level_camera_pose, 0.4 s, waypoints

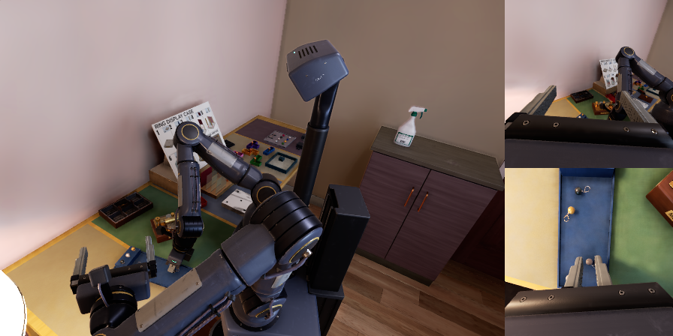R -198 888 685, -30 95 5, 17 0 99, 20. L -228 485 406, -34 7 94, 94 0 34, 110. Base. Camera 1779, 5 54 84, 100 -10 0
R450722421470595505517500599020 L443621352466507594594500534110 B500500500

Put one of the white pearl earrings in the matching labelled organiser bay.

R450727421470595505517500599020
